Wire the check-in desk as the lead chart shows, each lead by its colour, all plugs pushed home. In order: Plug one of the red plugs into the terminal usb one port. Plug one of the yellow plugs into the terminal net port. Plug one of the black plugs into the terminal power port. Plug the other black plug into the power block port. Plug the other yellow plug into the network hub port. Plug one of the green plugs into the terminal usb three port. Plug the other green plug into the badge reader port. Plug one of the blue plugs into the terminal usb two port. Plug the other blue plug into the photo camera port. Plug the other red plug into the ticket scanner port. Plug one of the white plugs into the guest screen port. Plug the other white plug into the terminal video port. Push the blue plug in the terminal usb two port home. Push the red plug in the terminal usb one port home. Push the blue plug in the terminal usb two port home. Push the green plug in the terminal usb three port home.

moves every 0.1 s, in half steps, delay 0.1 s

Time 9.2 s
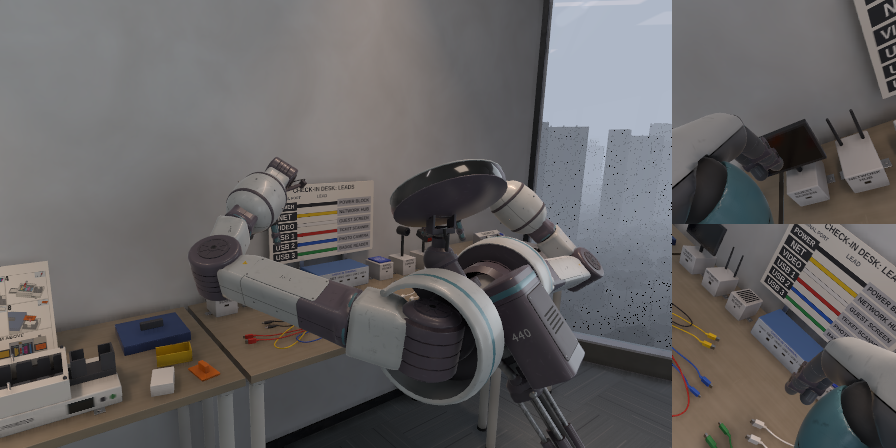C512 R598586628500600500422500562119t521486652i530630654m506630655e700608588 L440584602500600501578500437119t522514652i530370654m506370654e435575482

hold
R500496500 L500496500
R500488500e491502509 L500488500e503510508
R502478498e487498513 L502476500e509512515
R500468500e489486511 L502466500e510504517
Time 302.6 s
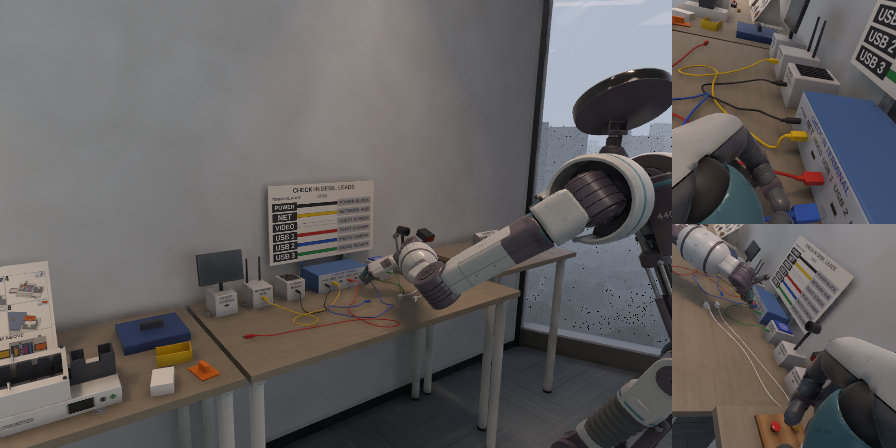C512 R737591733482598507402482506010t524537633i526580635m508554593e851534652 L535650693462571559578491562000t524454633i528435636m509445583e580614565

L495496506
L495496506
L495498506
L495498506
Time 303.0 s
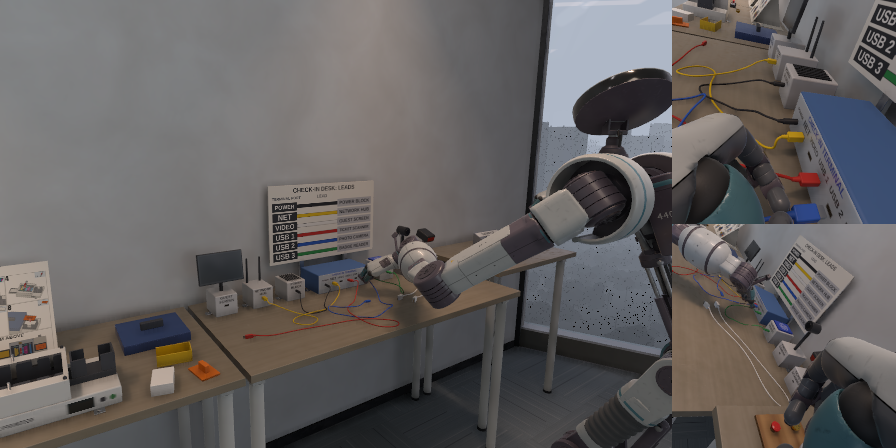C512 R738591733482598507402482506010t524537633i526580635m508554593e851534652 L534650695462571559578491562000t524454633i528435636m509445583e580613567

L496500504
L496500502
L496502502
hold
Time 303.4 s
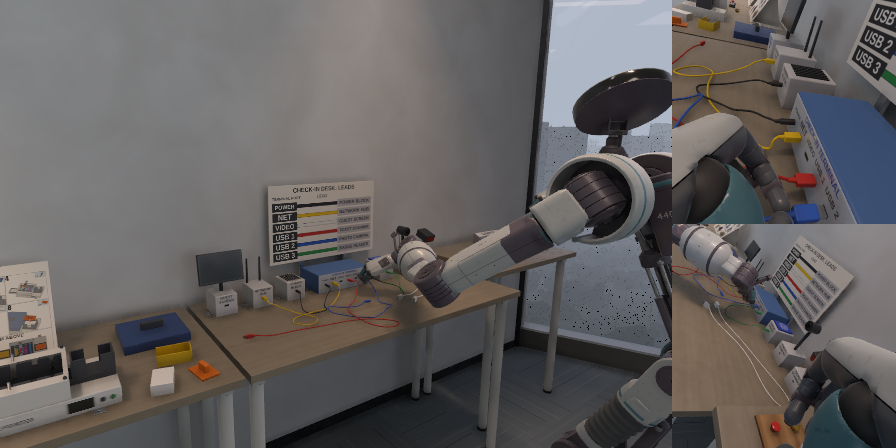C512 R737591733482598507402482506010t524537633i526580635m508554593e851534652 L533650695462571559578491562000t524454633i528435636m509445583e580613567

L498504500
L498504500
L496504502
L496504502
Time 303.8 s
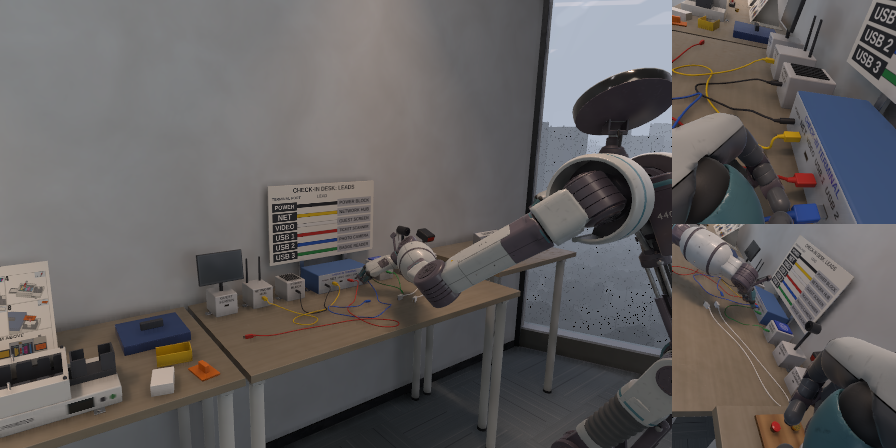C512 R738591733482598507402482506010t524537633i526580635m508554593e851534652 L532650696462571559578491562000t524454633i528435636m509445583e580613567

hold
L498504500
L496504502
L496504502
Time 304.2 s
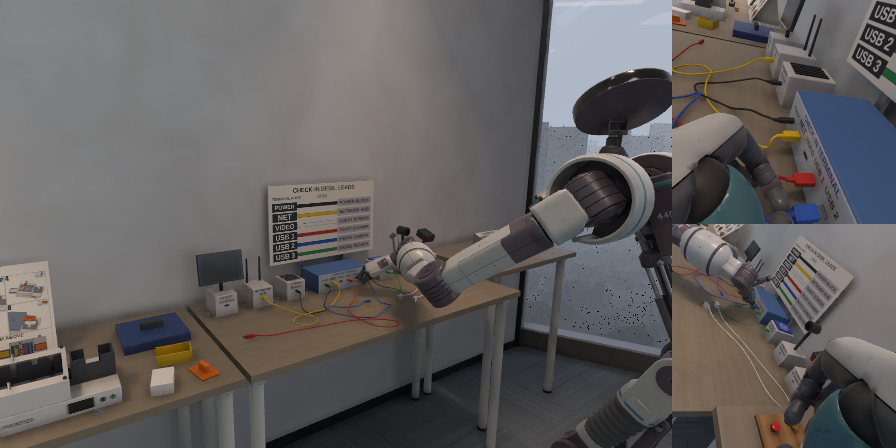C512 R738591733482598507402482506010t524537633i526580635m508554593e851534652 L532651696462571559578491562000t524454633i528435636m509445583e580613568

L496504502
L496504502
L500500500
hold
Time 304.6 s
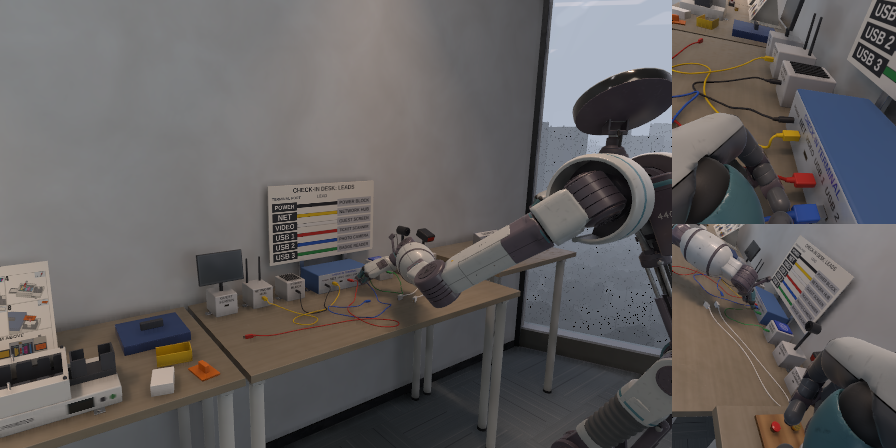C512 R738591733482598507402482506010t524537633i526580635m508554593e851534652 L531652696462571559578491562000t524454633i528435636m509445583e580613568

hold
hold
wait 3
L500500502
L500500504
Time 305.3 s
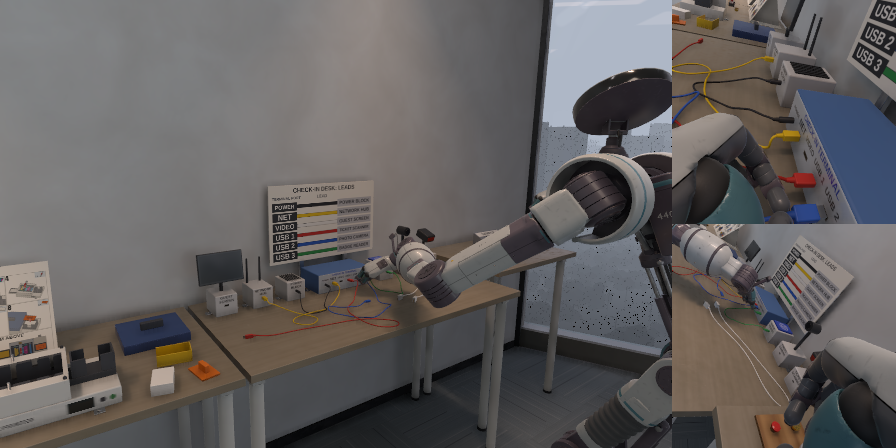C512 R738591733482598507402482506010t524537633i526580635m508554593e851534652 L531651696462571559578491562000t524454633i528435636m509445583e580613568

L497500506
hold
L498500504
L498502504
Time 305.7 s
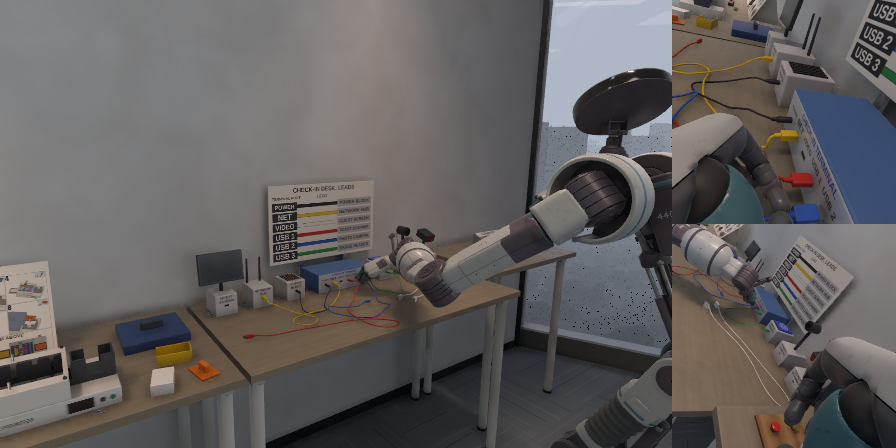C512 R738591733482598507402482506010t524537633i526580635m508554593e851534652 L531651697462571559578491562000t524454633i528435636m509445583e581613568

L497500506
L497500506m500500501
L495502506
Lm500501502
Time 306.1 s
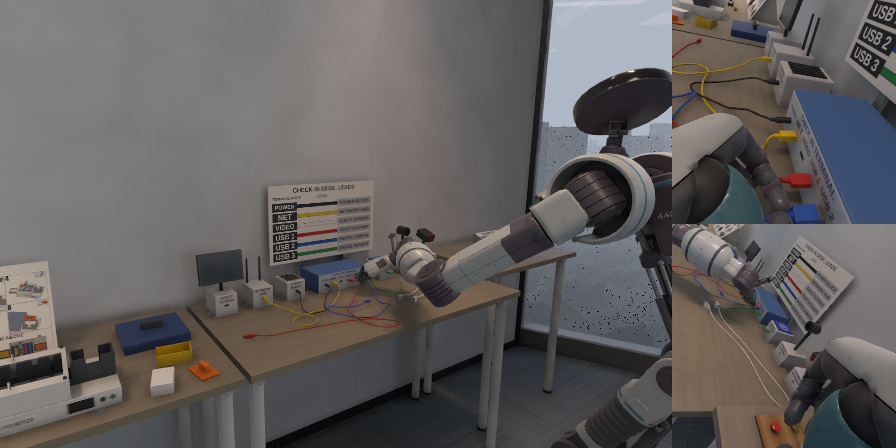C512 R738591733482598507402482506010t524537633i526580635m508554593e851534652 L531651697462571559578491562000t523454633i528435636m509445583e581613569

hold
Lt502495498
Lt502494498i501506497
hold
L497504508504500502500t502493498i502507496m500499499
L497508510508500505500t502493497i502508495
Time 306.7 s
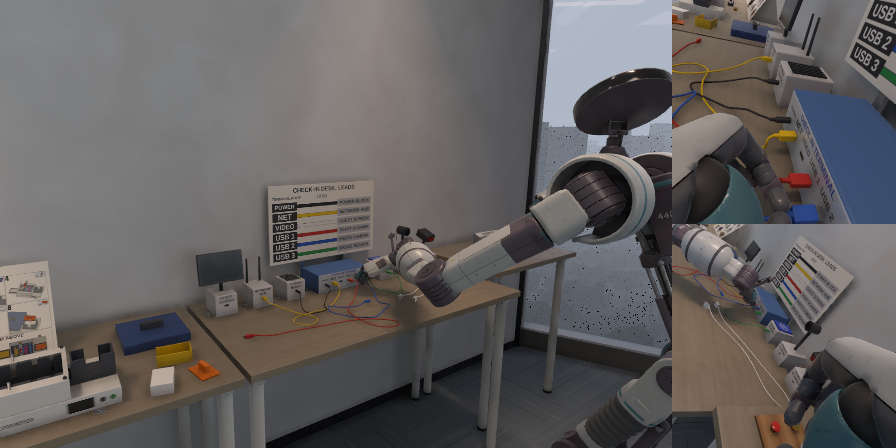C512 R738591733482598507402482506010t524537633i526580635m508554593e851534652 L531651697462571559578491562000t523454633i528435636m509446585e581613569

L495508512t502492497
L495504514500500500500i501509495m500500499
L494500516492500495500t502491497i501510495m500500498
L494498516489500493500
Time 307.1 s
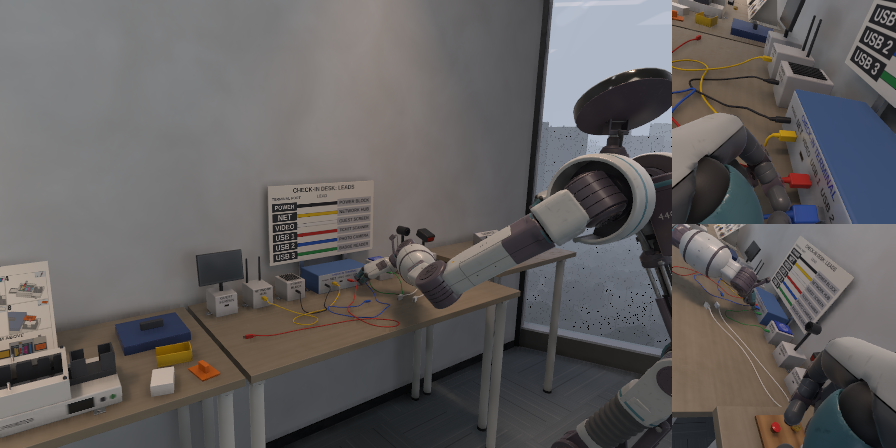C512 R738590732482598507402482506010t524537633i526580635m508554593e851534652 L530652697460569561578490562000t523454633i528434636m509445584e581614568

L494496516489500493500t503490496i502511494m500500498
L494500516
L494504516500500500500
L494510516506500505500t503489495i501512493m500499498
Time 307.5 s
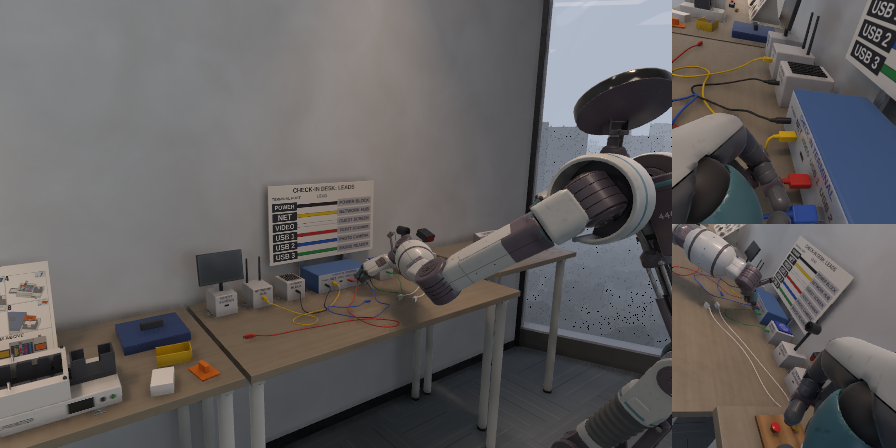C512 R738590732482598507402482506010t524537633i526580635m508554593e851534652 L531651697463574556577491563000t523454633i529434636m509445581e581613570

hold
L494506516502502500500
Lt504487494i496509497m500500499
Lt506490496i495505499
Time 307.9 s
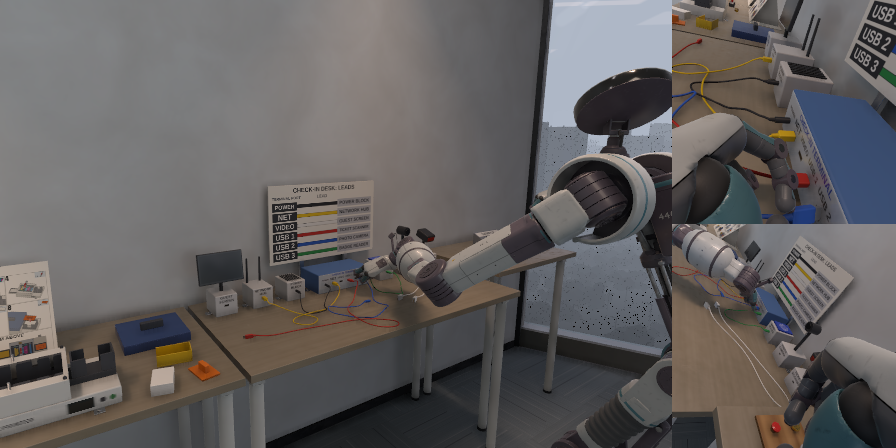C512 R738590732482598507402482506010t524537633i526580635m508554593e851534652 L531651698462571559578490562000t519455633i534439632m509444579e581613570

Lt506493497i495503500m500501501
Lt504495498i499503498m500501503
Lt504494498i501505497m500501504
L498500500502500502500t504493498
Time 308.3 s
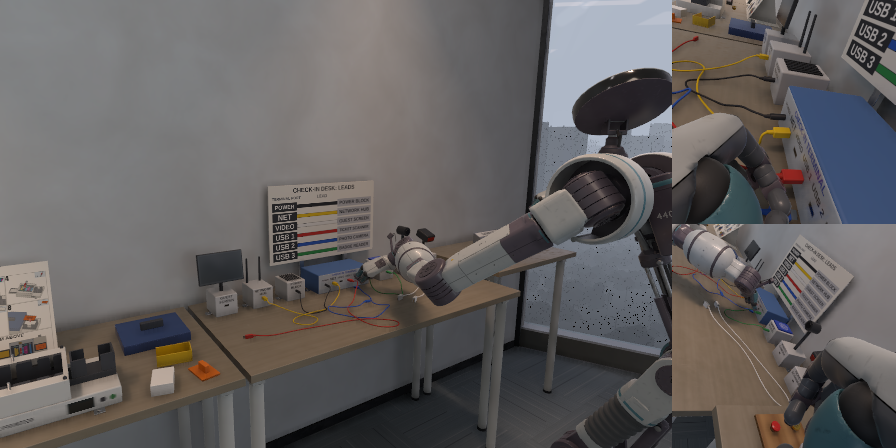C512 R737591733482598507402482506010t524537633i526580635m508554593e851534652 L530652699462572559578490562000t521452632i529439634m509445581e582613571

L494506503508500505500t504493497i500506497
L491512505509500507500t504492497
L489508505500500500500t504492496i500507496
L489498507491500493500t504491496i501508495
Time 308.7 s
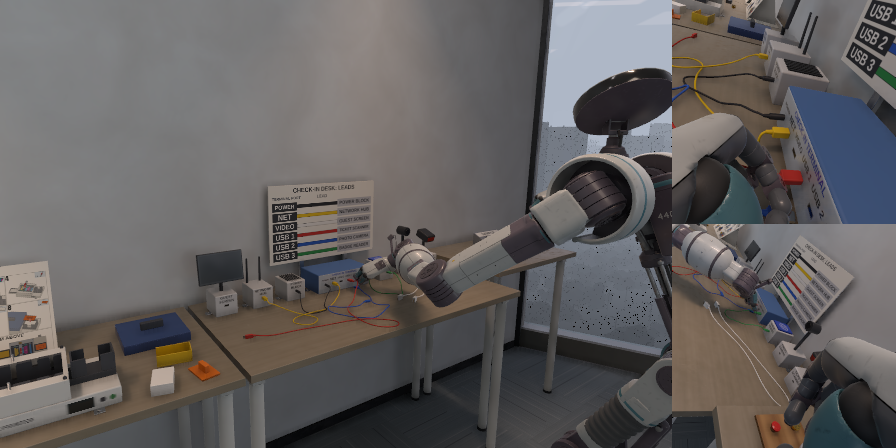C512 R738591733482598507402482506010t524537633i526580635m508554593e851534652 L529653700460568562578490561000t521451633i529439634m509445583e582614570

L491492511485498490500
L493494511487498493500t504490495i501509494m500500499
L497500510500500500500t504490495i499508495
L495504506509500507500t504490495
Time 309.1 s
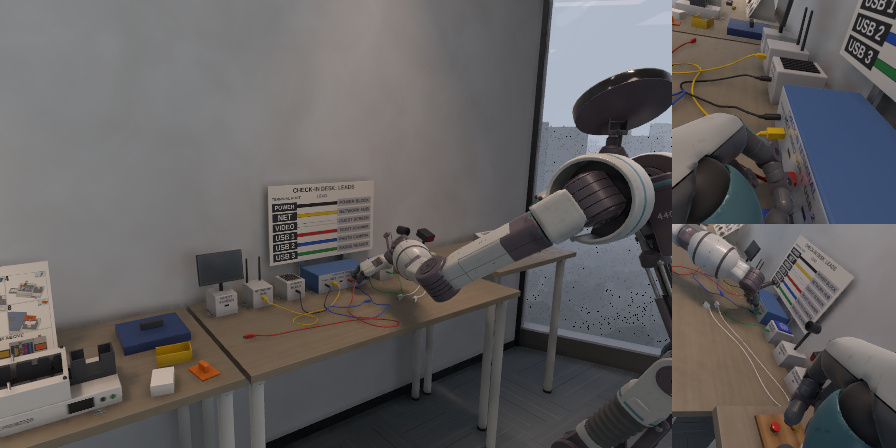C512 R738591733482598507402482506010t524537633i526580635m508554593e851534652 L527652701464575555577491563000t521451633i531440634m509445583e583611575

L498506500t505489495i501510494m500499499
Lt505488494i502511493m500499499
Lm500499498
Lt506487494i503512492
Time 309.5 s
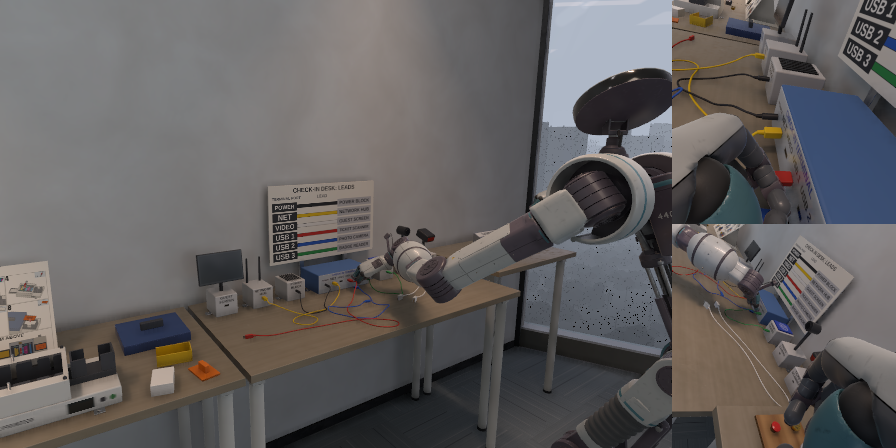C512 R738591733482598507402482506010t524537633i526580635m508554593e851534652 L527653702462571558578491562000t520451633i528439635m509445581e583612574

Lt506487493i502512492
Lm500500499
Lm500500499
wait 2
Lt504496499i500500499
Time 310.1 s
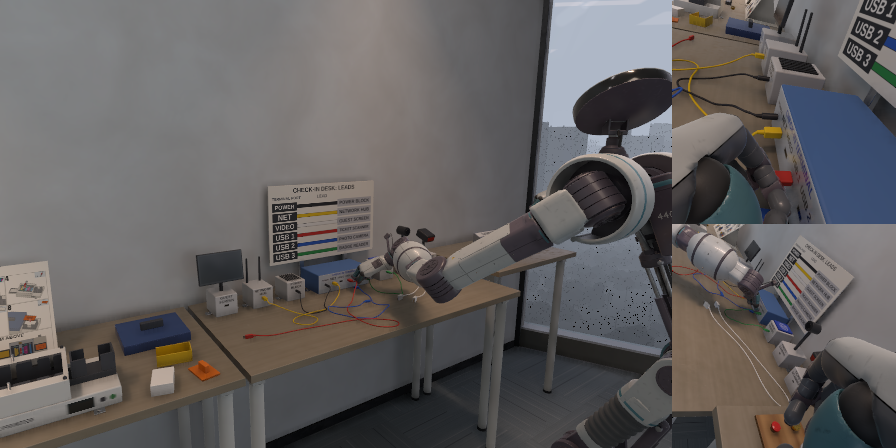C512 R738591733482598507402482506010t524537633i526580635m508554593e851534652 L527653702462571558578491562000t520451633i528439634m509444579e583612574

Lt504498499i500498499m500499498
Lt504500500i500496501m500500501
Lt503501499m500501505
Lt502500499i500499500
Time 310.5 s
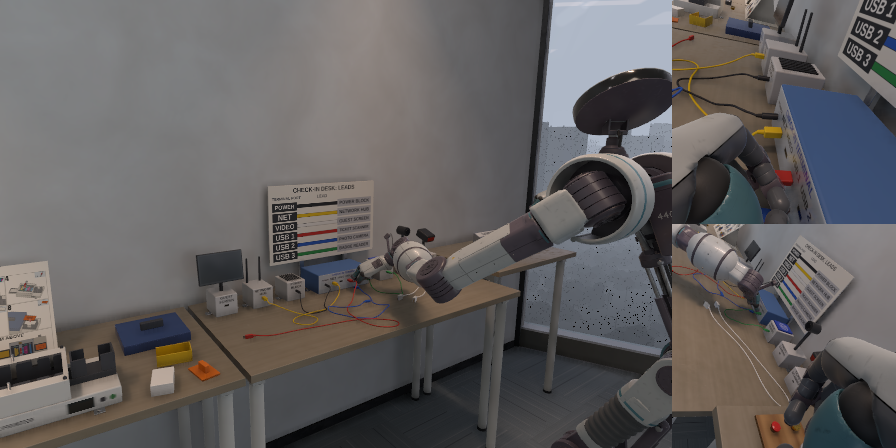C512 R738591733482598507402482506010t524537633i526580635m508554593e851534652 L527653702462571558578491562000t522451633i528436635m509444579e583612574

Lt502499499
Li501503499
Lt502493497i502508496m500500501
L500500498t502494498i501506497m500501502
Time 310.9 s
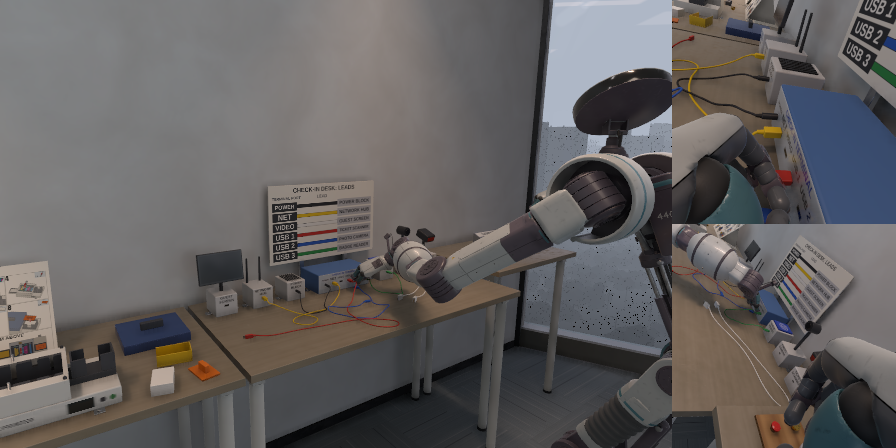C512 R738591733482598507402482506010t524537633i526580635m508554593e851534652 L527653702461571558578491562000t523452632i529436634m509445583e583612575

L502500496t501501499i498496499m500501505
L503500494t501510501i496486501m499500507
Lt501512502i497483501m499500507
L500500496t501509501i498486502m500499506
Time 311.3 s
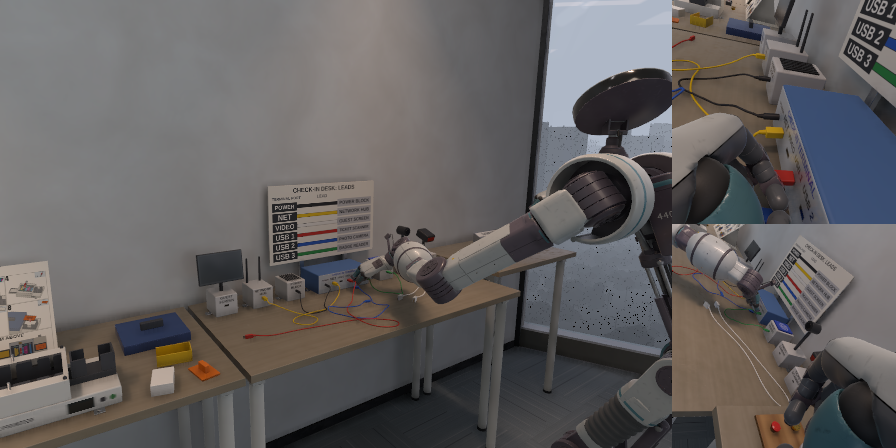C512 R738591733482598507402482506010t524537633i526580635m508554593e851534652 L527653701461571558578491562000t524456632i528431633m509446589e583613574

Li498488502m500500503
L501496492i498492502m500500501
L510484485
L519460470i499498501
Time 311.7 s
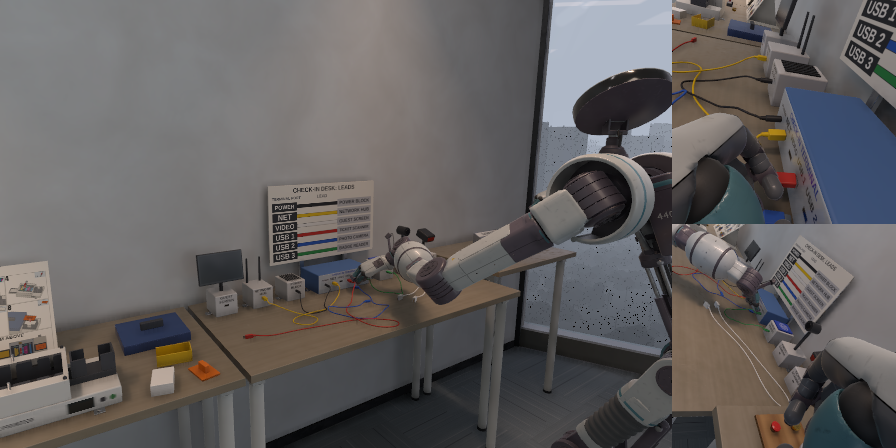C512 R737591733482598507402482506010t524537633i526580635m508554593e851534652 L528651699461571558578491563011t524463633i525416636m508446593e582613572

L531432453500502500500i500502500e471496449
L532418441498514500500i501504499e455488427
L524424438494532499500i501504499e443478406
L508442437490548499500e437468385
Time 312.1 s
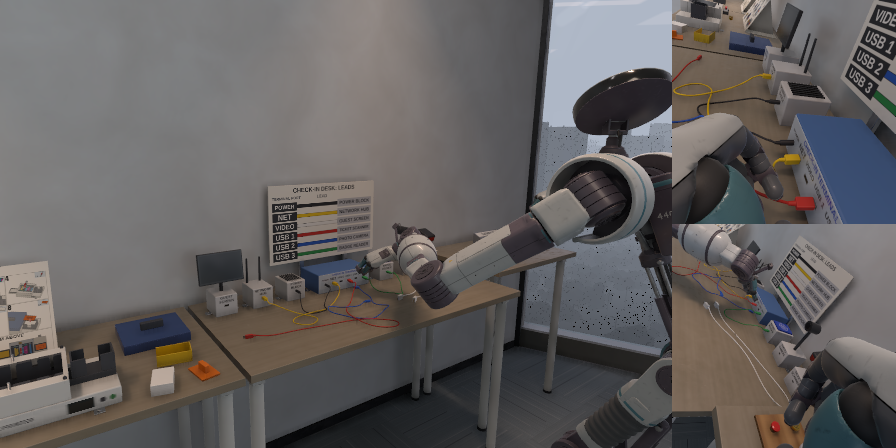C512 R738591733482598507402482506010t524537633i526580635m508554593e851534652 L534637690465572560582492557010t524463633i526419635m508446593e577612562

L493460433490556499500e435458369
L483478428490558501500e440450359
L479488428492560501500e448442358
L475492433494562501500e457432365
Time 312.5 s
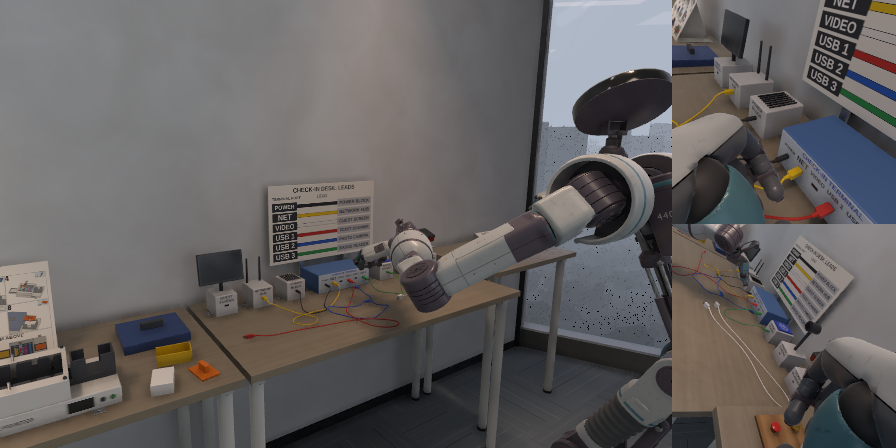C512 R737591733482598507402482506010t524537633i526580635m508554593e851534652 L533630673492577563599497516009t524463633i526420635m508446593e562601528

L472498435494564501500e466426374
L470502435496564502500e473422387
L470504435498562502500e478420401
L472510439498558500500e482426420
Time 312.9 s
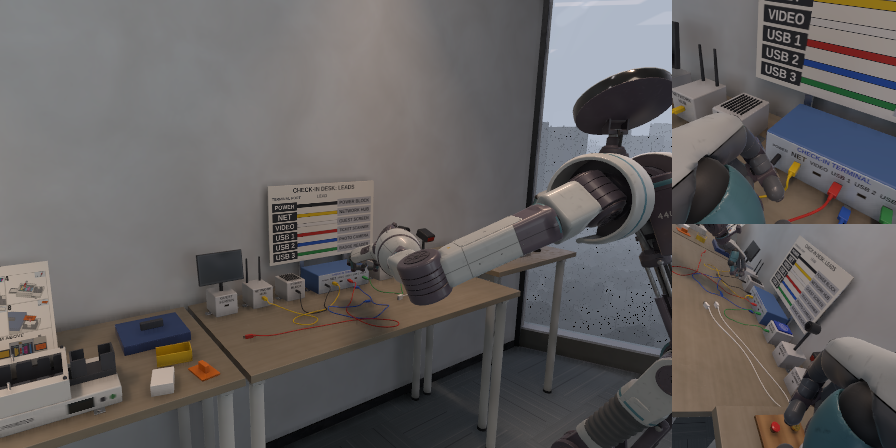C512 R738591733482598507402482506010t524537633i526580635m508554593e851534652 L530631661515580558597499476009t524463633i526420635m508446593e557589510

L473510445500552500500e486428442
L475512449502546500500e490440457
L479518454502542500500
L484534458500538500500
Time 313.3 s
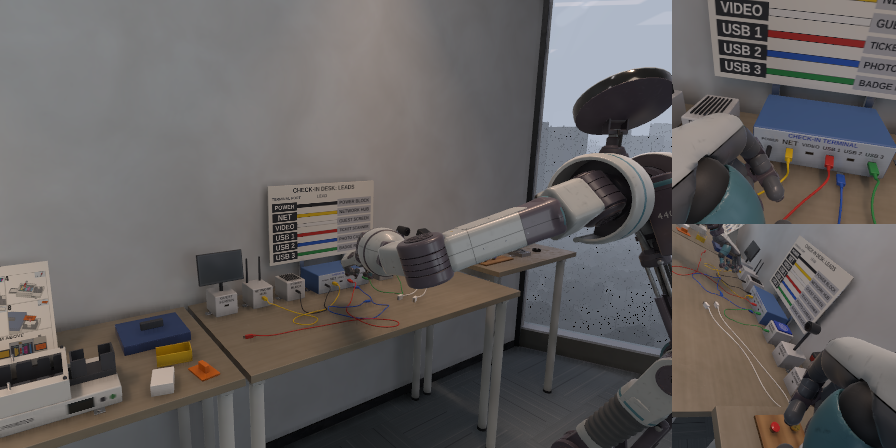C512 R738591733482598507402482506010t524537633i526580635m508554593e851534652 L526635648536581547579500439009t524463633i526420635m508446593e554573496

L483534464500534500500
L491546473500530498500
L501558488502524498500
L508556499502514500500
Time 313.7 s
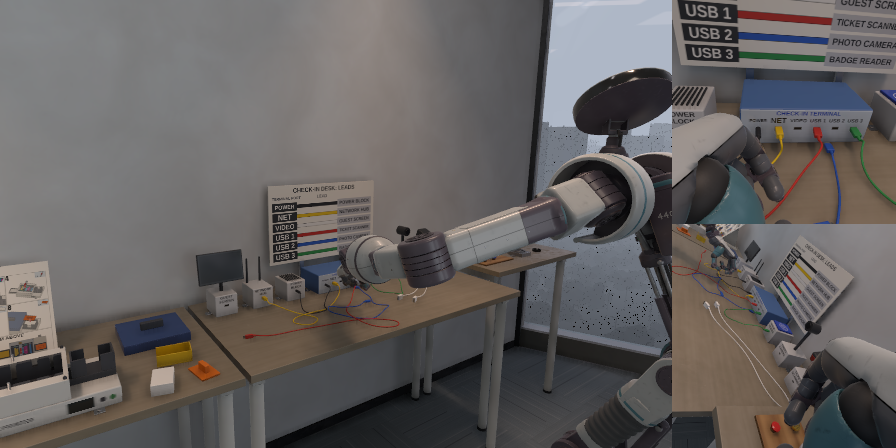C512 R737591733482598507402482506010t524537633i526580635m508554593e851534652 L525644642545581538564501423009t524463633i526420635m508446593e554576496

L508540505500504500500
L504518502
L504508500
hold
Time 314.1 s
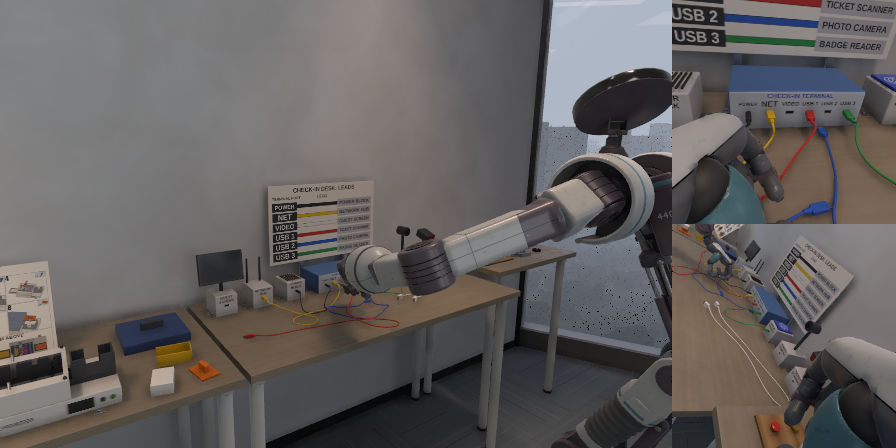C512 R737591733482598507402482506010t524537633i526580635m508554593e851534652 L526650643546581537563501422009t524463633i526420635m508446593e555579497

hold
L503498510500496500500
L506498521500490500500e493490511
L511496527498482502500e493486511
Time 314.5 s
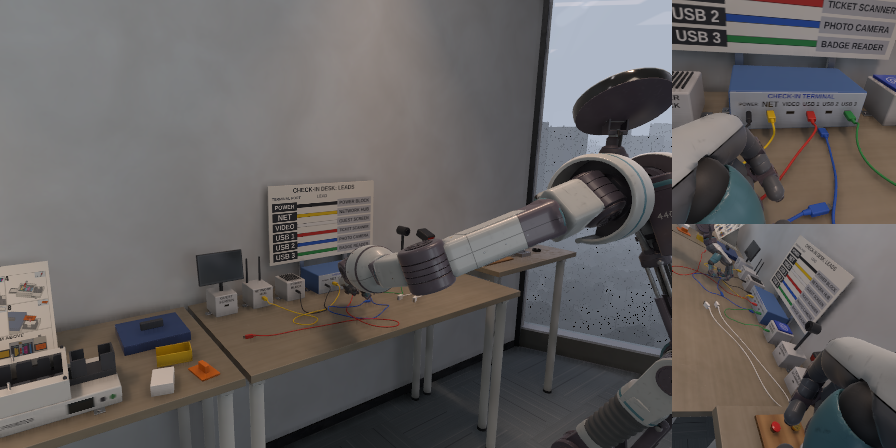C512 R737591733482598507402482506010t524537633i526580635m508554593e851534652 L526650645545581539565500424009t524463633i526420635m508446593e555578498

L513496527498474502500e497496506
L513494527498468502500e506516505
L516498526498466502500e510532505
L511496527498462504500e511538509
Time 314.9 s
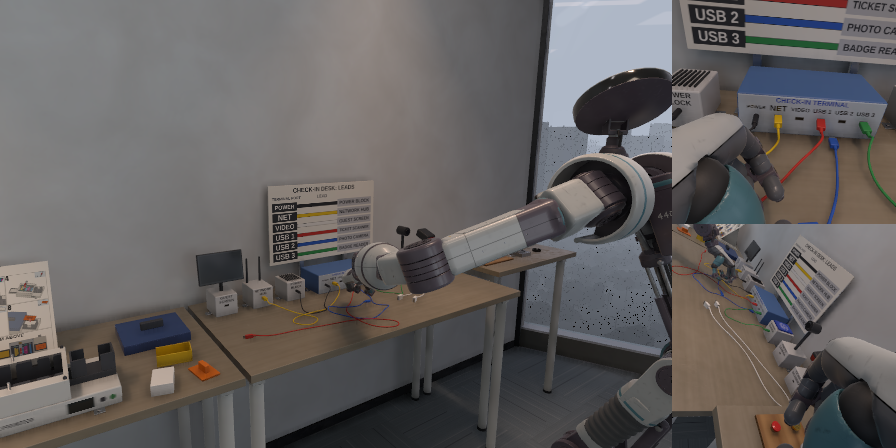C512 R738591733482598507402482506010t524537633i526580635m508554593e851534652 L529648651535582546580500440009t524463633i526420635m508446593e555581500

L513500527498460504500
L515496532498452504500
L517498536498444504500
L518500538498440504500
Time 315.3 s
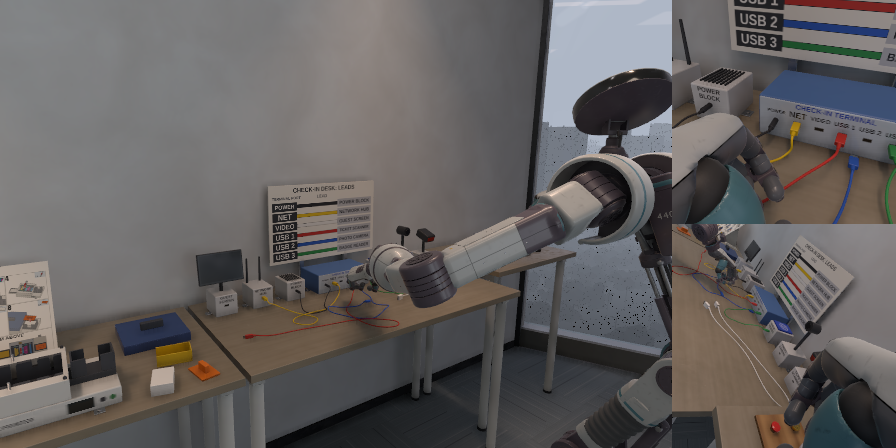C512 R737591733482598507402482506010t524537633i526580635m508554593e851534652 L531648658516583554596500471009t524463633i526420635m508446593e559593506

L518500540498438502500e528570585
L518502542496436502500e530566602
L517504546496438502500e538564618
L517512552496440502500e545560629
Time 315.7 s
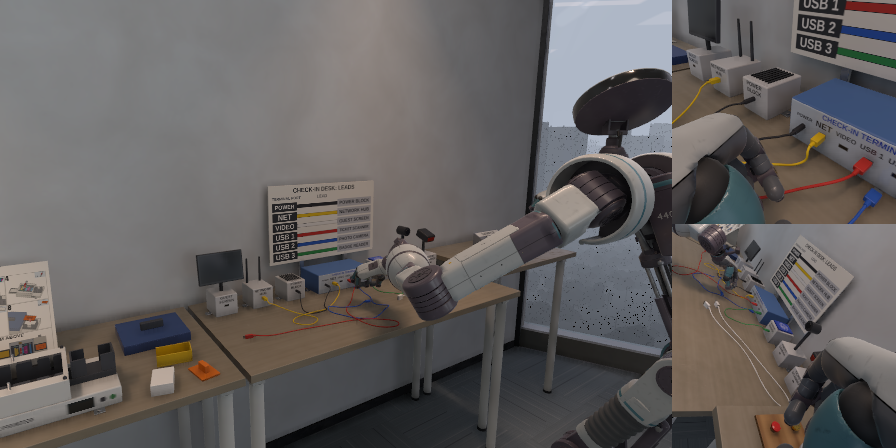C512 R737591733483598507402482506010t524537633i526580635m508554593e851534652 L533648665495583555599500511009t524463633i526420635m508446593e563603519

L516516558496442502500e551548638
L510530557496460502500
L500542556
L494544538498496502500
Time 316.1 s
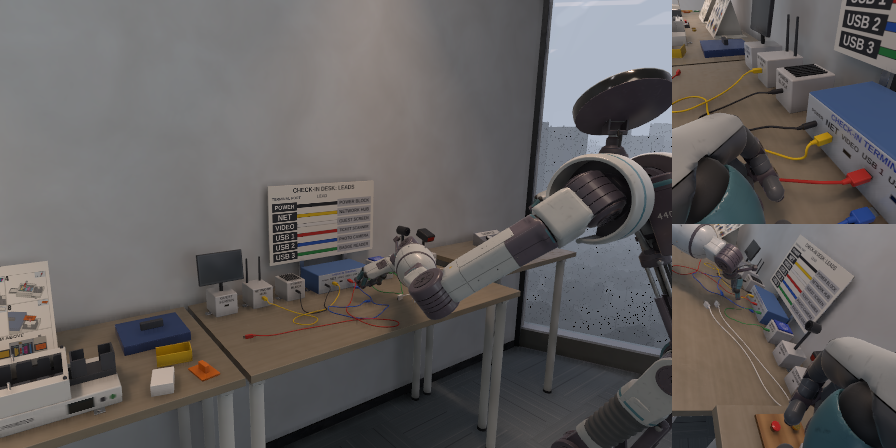C512 R738591733483598507402482506010t524537633i526580635m508554593e851534652 L534652677477584549590500543009t524463633i526420635m508446593e572613545

L492532519
L495516506
hold
L502502500
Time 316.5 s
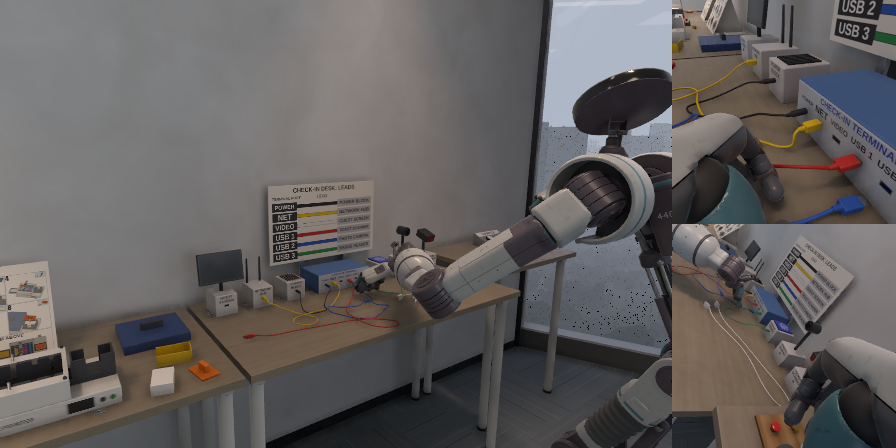C512 R737591733482598507402482506010t524537633i526580635m508554593e851534652 L533658681476584549590501543009t524463633i526420635m508446593e576616552

hold
hold
hold
L500502500
L502506502
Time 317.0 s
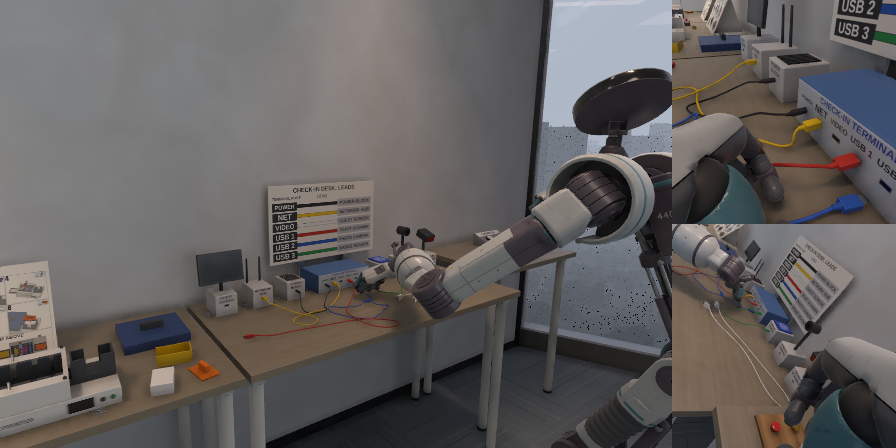C512 R737591733482598507402482506010t524537633i526580635m508554593e851534652 L533658681476584549590501543009t524463633i526420635m508446593e576616552

L502510502
L502510500
L500510500
L500510500
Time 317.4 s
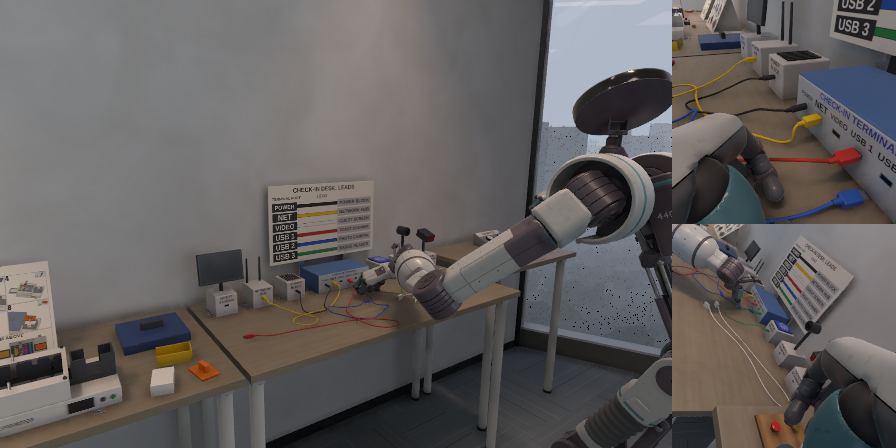C512 R738591733482598507402482506010t524537633i526580635m508554593e851534652 L533660681476584549590501543009t524463633i526420635m508446593e577617552

L500508500
L500508500
L500508500e496496500
L500508500
